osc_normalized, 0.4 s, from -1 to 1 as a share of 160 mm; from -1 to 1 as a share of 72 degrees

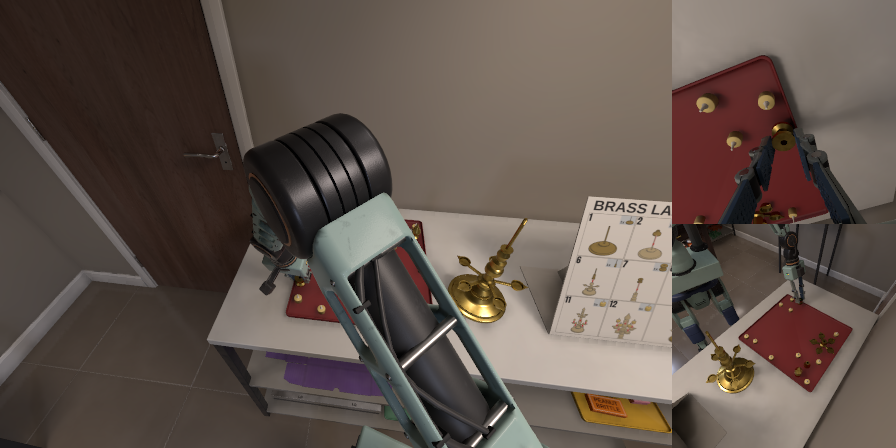R 396 443 54, 34 6 -94, -18 98 0, 30. Camera -4 166 727, 66 27 -70, 38 -93 0

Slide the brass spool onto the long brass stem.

[0.110, -0.284, 0.325, 0.000, -0.001, -0.007, 1.00]
